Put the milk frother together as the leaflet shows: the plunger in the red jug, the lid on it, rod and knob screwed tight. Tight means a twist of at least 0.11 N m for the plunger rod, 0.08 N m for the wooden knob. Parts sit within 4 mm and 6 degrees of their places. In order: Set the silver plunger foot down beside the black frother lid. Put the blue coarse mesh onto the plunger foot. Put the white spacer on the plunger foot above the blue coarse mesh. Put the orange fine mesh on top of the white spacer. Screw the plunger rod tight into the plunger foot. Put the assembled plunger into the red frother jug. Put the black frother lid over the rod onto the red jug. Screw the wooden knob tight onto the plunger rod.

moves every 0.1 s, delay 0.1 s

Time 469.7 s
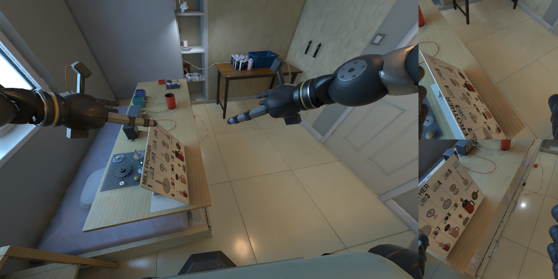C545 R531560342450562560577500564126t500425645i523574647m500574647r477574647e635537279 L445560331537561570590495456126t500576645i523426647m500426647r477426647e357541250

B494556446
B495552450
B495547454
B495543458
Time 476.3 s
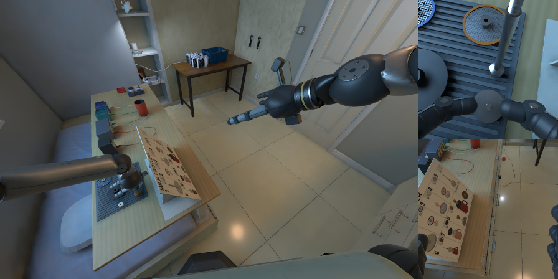C545 R531560341450562560577500564126t500425645i523574647m500574647r477574647e635536278 L402673343461582542576503565020t500520629i523399630m500482630r477399630e374571281

hold
L500500499
hold
hold
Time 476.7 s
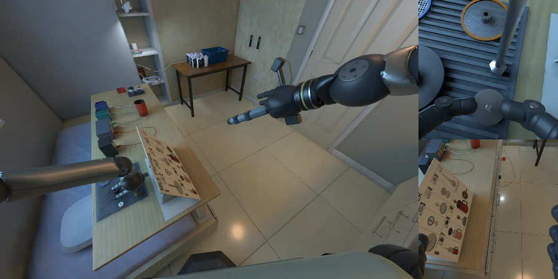C545 R531560341450562560577500564126t500425645i523574647m500574647r477574647e635536278 L401675343461582542576503565020t500520629i523399630m500482630r477399630e374573281

Lt500498500m500501500
L500499499500501500500t500495500m500505500
hold
Lt500496500m500505500
L500499499500501500500t500497500m500505500
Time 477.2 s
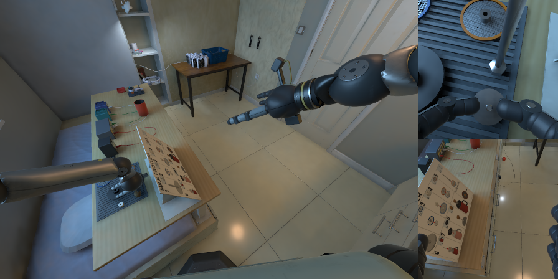C545 R531560341450562560577500564126t500425645i523574647m500574647r477574647e635536278 L401675343461582543577503564013t500517629i523399630m500485630r477399630e374572281

Lt500497500m500505500
Lt500497500m500505500
Lt500496500m500505500r500499499
L500499499500501500500t500496500m500505500
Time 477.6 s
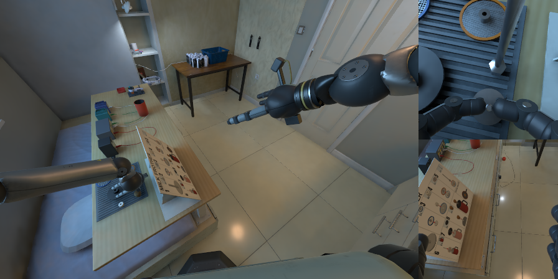C545 R531560341450562560577500564126t500425645i523574647m500574647r477574647e635536278 L402675343462582543577503563005t500513629i523399630m500491630r477399630e374572281

L500497499t500500499i500499499m500501499
L497488496500498500500t500499498i500500499m500504497r500499499
L493479491500496500500t500496497i500503502m500507495r500502502
L482477480500494500500t500495497i500506505m500509495r500506505
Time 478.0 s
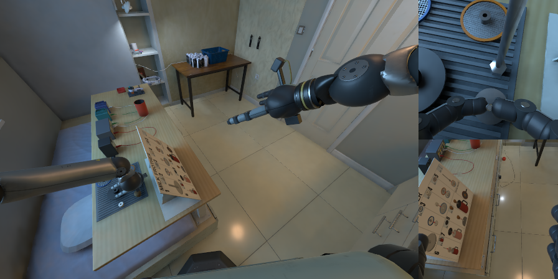C545 R531560341450562560577500564126t500425645i523574647m500574647r477574647e635536278 L401673342461582543577503564002t500513629i523400631m500492631r477399631e373571280

L471482468500493500500t500495497i500506504m500508495r500508506
L467487463500493500500t500494497i500504503m500508496r500507505
L466492462500493500500i500503502r500505504
L465497462500493500500r500506504e481490462
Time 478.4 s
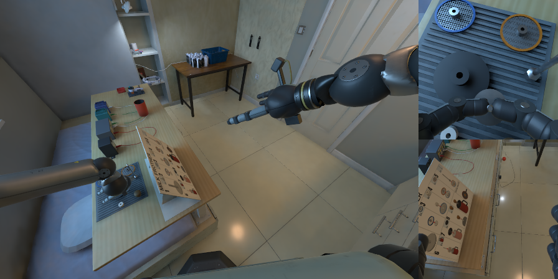C545 R531560341450562560577500564126t500425645i523574647m500574647r477574647e635537278 L390665330458582539571503570001t500512629i523410639m500494630r477408637e365567269

L465503462499492500500
L469511467500492500500i500499499
L475518472500494500500
L482518479500495500500m500509495r500502501
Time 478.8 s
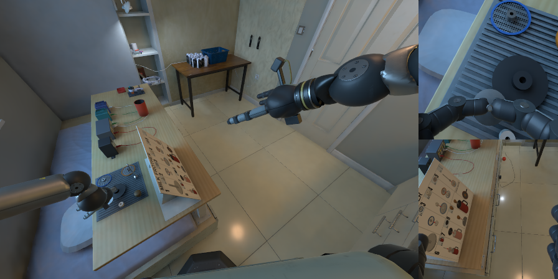C545 R531560341450562560577500564126t500425645i523574647m500574647r477574647e635537279 L376667315454582534562503578000t500511629i523413641m500493630r477413641e358564253

L489514488
L495508494500499500500
Lt500495497r500502501
hold
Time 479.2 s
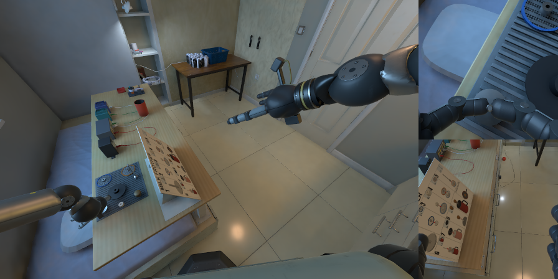C545 R531560341450562560577500564126t500425645i523574647m500574647r477574647e635537279 L370673309452582531559503581000t500511629i523415643m500493630r477415642e357565248

Lr500503501
hold
L501501499r500503501
L501503499r500504502
L500503499
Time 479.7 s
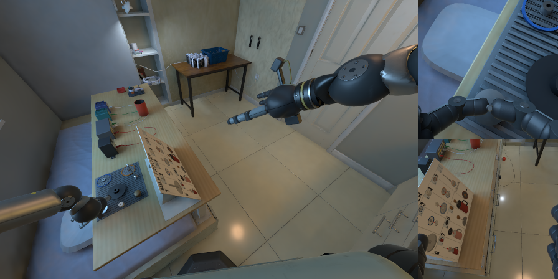C545 R531560341450562560577500564126t500425645i523574647m500574647r477574647e635536279 L370674309452582531559503581000t500511629i523415643m500493630r477419644e357565248

L500503499
L501503499
L501503500
L500499499
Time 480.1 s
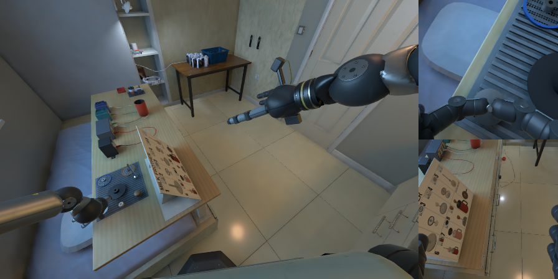C545 R531560341450562560577500564126t500425645i523574647m500574647r477574647e635537279 L370675309452582531558503581000t500511628i523415643m500493630r477422645e357566248

L500498499
hold
hold
hold
